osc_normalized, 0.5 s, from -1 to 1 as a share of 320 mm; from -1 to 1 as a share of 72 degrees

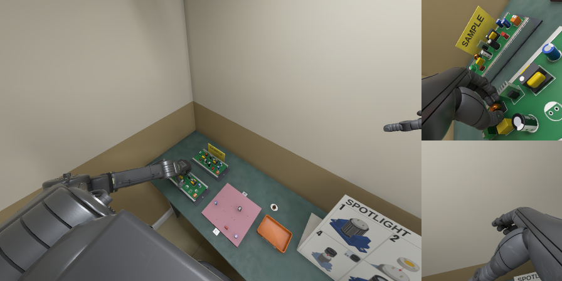R 480 -162 582, 46 57 -68, 77 -64 -1, 81, tips 13 -10 103, 18 89 104, 3 90 105, -11 90 102, -24 88 86. L 440 374 47, 6 20 -98, -98 18 -2, 14, tips 12 -26 104, 20 -53 105, 6 -53 105, -8 -34 53, -18 -33 49. Base. Camera 123 40 757, 60 34 -72, 49 -87 0

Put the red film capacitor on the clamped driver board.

[0.000, 0.000, 0.000, 0.000, 0.000, 0.000, -1.00, 0.000, 0.000, 0.000, 0.000, 0.000, 0.000, 0.000, 0.000, 0.000, 0.000, 0.000, 0.000, 0.000, 0.000, 0.000, -0.012, -0.030, 0.095, 0.000, 0.000, 0.000, 0.47, 0.002, 0.010, 0.000, 0.000, -0.012, 0.000, 0.000, -0.012, 0.000, 0.000, -0.003, 0.002, -0.001, 0.000, 0.003, 0.000, 0.000, 0.000]
